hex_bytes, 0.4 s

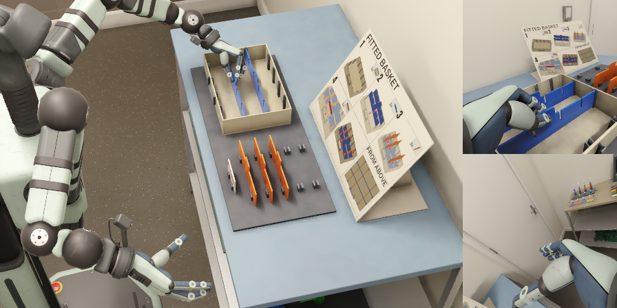R -89 1067 660, 81 26 53, 44 33 -83, 81, tips 13 -10 103, 18 89 104, 3 90 105, -11 90 102. L -17 1350 1453, 14 77 -62, -99 7 -13, 0, tips 13 -32 105, 18 -44 106, 3 -45 104, -11 -41 102. Base. Camera 1432, -2 76 65, 100 2 0

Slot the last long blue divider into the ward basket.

8008008008008008000008008008008008008008008008008008008007E87FD819800800800FFF80487F8268047CA8128007F48008017DB80A800800800
